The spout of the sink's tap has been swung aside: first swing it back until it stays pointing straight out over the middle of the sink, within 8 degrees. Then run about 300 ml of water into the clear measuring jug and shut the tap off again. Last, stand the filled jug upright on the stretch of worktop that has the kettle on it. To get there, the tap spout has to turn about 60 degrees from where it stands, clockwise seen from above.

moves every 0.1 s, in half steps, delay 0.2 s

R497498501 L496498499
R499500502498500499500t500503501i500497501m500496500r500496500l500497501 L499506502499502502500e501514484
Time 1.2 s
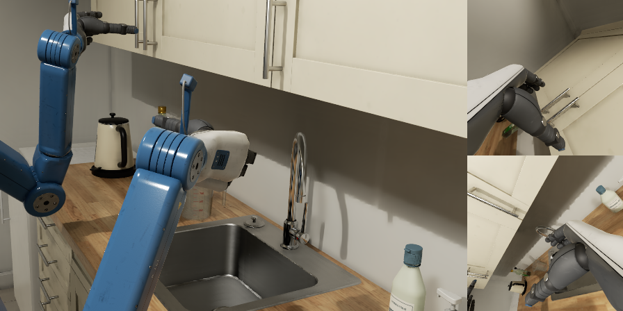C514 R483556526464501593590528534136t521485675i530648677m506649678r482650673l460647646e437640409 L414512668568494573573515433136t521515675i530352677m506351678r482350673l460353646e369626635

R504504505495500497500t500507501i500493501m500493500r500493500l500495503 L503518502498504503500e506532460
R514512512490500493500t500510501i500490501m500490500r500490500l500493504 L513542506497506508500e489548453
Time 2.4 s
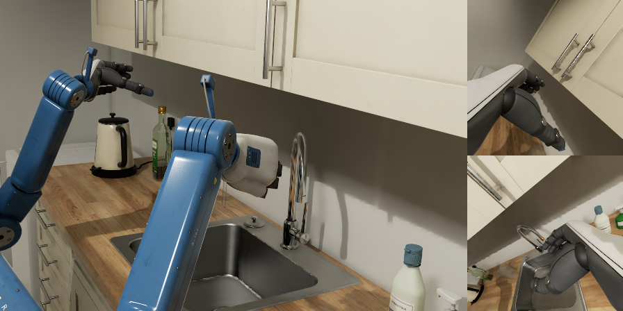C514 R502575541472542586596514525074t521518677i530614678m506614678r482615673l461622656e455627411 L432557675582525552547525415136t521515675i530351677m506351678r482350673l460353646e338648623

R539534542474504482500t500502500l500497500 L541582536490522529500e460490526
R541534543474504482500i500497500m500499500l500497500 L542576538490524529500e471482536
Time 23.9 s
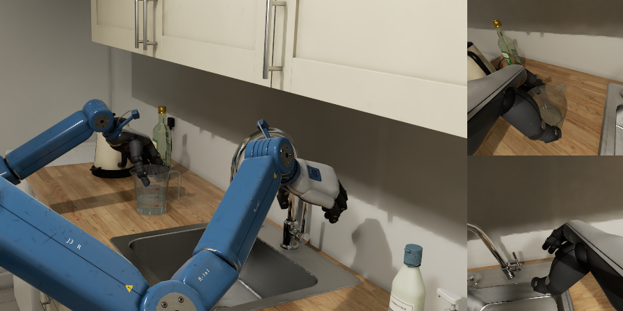C514 R546611593496574567599494513079t521516676i530617678m506617678r482618672l461621655e473618455 L437633709544589490478501403113t521497677i530357679m505367678r482367673l461365652e310632646

hold
hold
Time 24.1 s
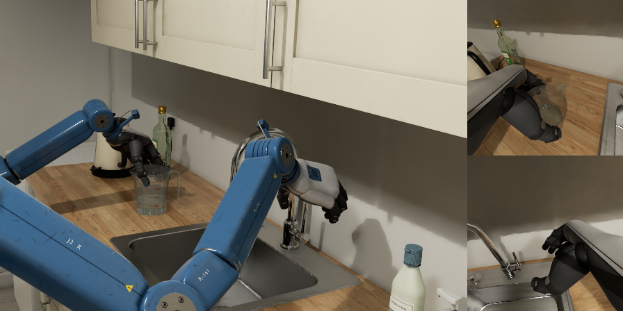C514 R546611593496574567599494513079t521516676i530617678m506617678r482618672l461621655e473618455 L437633709544589490478501403113t521497677i530357679m505367678r482367673l461365652e310632646

L499498497t501490501i500504501m500505500
R499498494 Lt500501500i500501500m500501500
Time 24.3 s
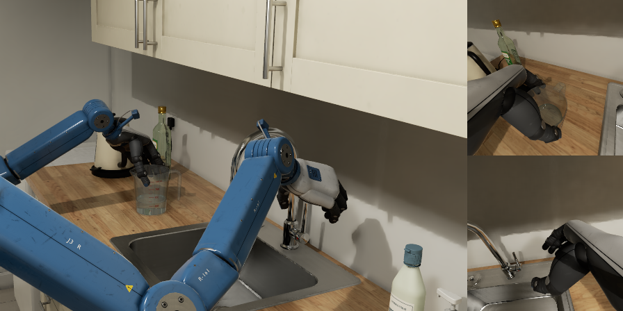C514 R546611593496574567599494513079t521516676i530617678m506617678r482618672l461621655e473618455 L437633709544589490478501403113t521497677i530357679m505367678r482367673l461365652e310632646

Li500499500m500499500r500499500l500499500
R501498496 L499498497500500500500
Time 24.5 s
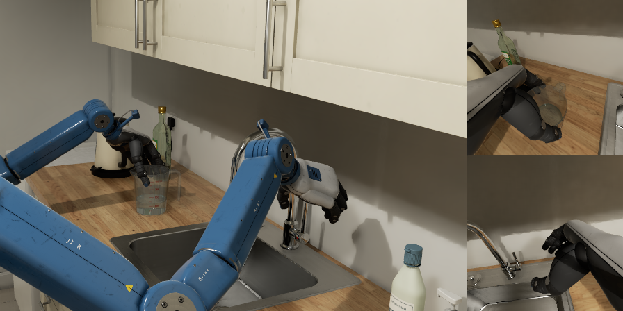C514 R546611592496574567599494513079t521516676i530617678m506617678r482618672l461621655e473618455 L437633709544589490478500403115t521498677i530357679m505366678r482367673l461365652e310632646

Lt500500501i500498500m500499500r500498500l500499500
R499496497 Lt500501500m500499500r500498500l500499499
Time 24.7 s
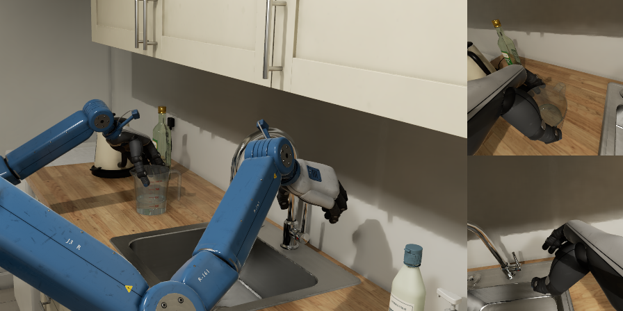C514 R546612592496574567599494513079t521516676i530617678m506617678r482618672l461621655e473618455 L437633709544589490478500403117t521499677i530355678m505365678r482366673l461364651e310632646

Lt500505500i500499500m500494500r500494500l500496498
Lt500513499i500498500m500490500r500489500l500495497
